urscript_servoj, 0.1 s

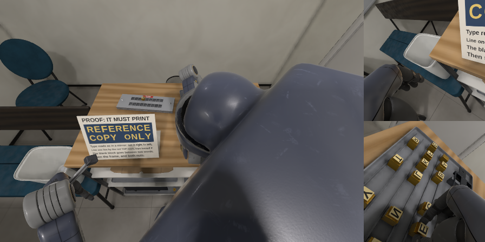R joints 66 29 -12 77 -32 -103 80, 212 -640 29, 0 0 -100, -81 -58 0, 5, tips 15 32 125, 16 61 125, 6 44 67, -10 41 61, -21 40 55. L joints -34 17 -6 108 -21 -95 33, 428 3 97, 0 0 -100, -100 0 0, 96, tips 15 12 123, 21 -106 124, 4 -106 125, -13 -107 122, -28 -104 102. Torso joints 587. Base. Head -62 54. Camera 67 -67 639, 27 -52 -81, -88 -47 0
servoj([1.1592, 0.5148, -0.2025, 1.3439, -0.5570, -1.7907, 1.3985]) # right
rq_move(241) # right
set_thumb([0.015, 0.032, 0.125]) # right
set_index([0.016, 0.061, 0.125]) # right
set_middle([0.006, 0.044, 0.067]) # right
set_ring([-0.010, 0.041, 0.061]) # right
set_little([-0.021, 0.040, 0.055]) # right
servoj([-0.5902, 0.2969, -0.1091, 1.8926, -0.3695, -1.6634, 0.5685]) # left
rq_move(0) # left
set_thumb([0.015, 0.012, 0.123]) # left
set_index([0.021, -0.106, 0.124]) # left
set_middle([0.004, -0.106, 0.125]) # left
set_ring([-0.013, -0.107, 0.122]) # left
set_little([-0.028, -0.104, 0.102]) # left
set_torso([0.587])
set_base([0.000, 0.000, 0.0000])
set_head([-1.0832, 0.9431])

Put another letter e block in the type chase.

servoj([1.1578, 0.5307, -0.1996, 1.3678, -0.5606, -1.8224, 1.3754]) # right
rq_move(255) # right
set_thumb([0.016, 0.037, 0.123]) # right
set_index([0.016, 0.056, 0.124]) # right
set_base([0.000, 0.000, 0.0003])
set_head([-1.0812, 0.9423])
